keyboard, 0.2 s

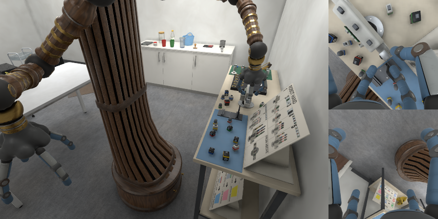R -417 468 359, 0 100 0, 43 0 90, 195, tips 0 -110 179, 109 0 179, 0 109 179, -109 0 179. L 509 521 924, 19 96 20, 92 -10 -39, 50, tips 0 35 179, 139 0 161, 0 -35 179, -35 0 179. Base. Camera 1448, -2 56 83, 100 3 0

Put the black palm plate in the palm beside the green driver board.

L> a2 r9 s1 q2 z15 thumb 0 4 0 index -24 0 9 middle 0 -4 0 ring -3 0 0
